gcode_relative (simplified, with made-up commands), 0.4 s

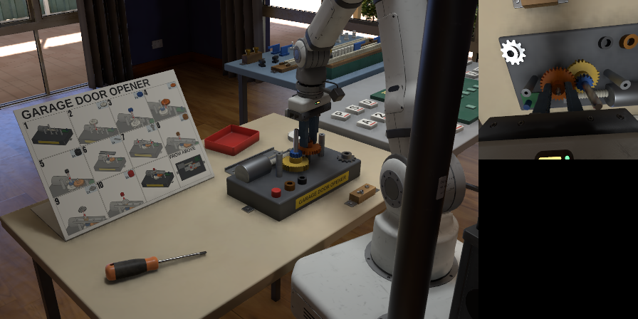R 487 -66 111, 1 0 -100, -25 97 0, 23. Base. Camera -491 636 645, 80 -41 -44, -47 -88 -3

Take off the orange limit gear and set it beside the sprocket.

G91 G1 X-0.8 Y0.0 Z19.8 A0.0 B0.0 C0.0 S13.1
